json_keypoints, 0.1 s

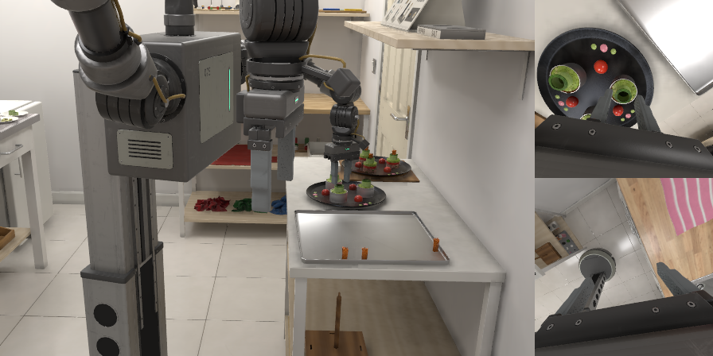R 386 -507 1302, 0 0 -100, 0 -100 0, 110. L 338 602 964, 0 0 -100, -70 -71 0, 39. Base. Camera 541 -1146 1521, -24 92 -30, 97 25 2
{"right": {"points": [385.9, -506.8, 1422.2, 385.9, -441.8, 1302.2, 385.9, -571.8, 1302.2]}, "left": {"points": [337.8, 601.9, 1083.7, 317.3, 580.9, 963.6, 358.8, 623.1, 963.7]}, "base": [0.0, 0.0, 0.000]}

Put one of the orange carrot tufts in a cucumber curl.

{"right": {"points": [386.3, -507.3, 1421.9, 386.3, -442.3, 1301.9, 386.3, -572.3, 1301.9]}, "left": {"points": [369.0, 570.1, 1088.5, 349.4, 550.3, 968.5, 388.8, 590.3, 968.6]}, "base": [0.0, 0.0, -0.001]}
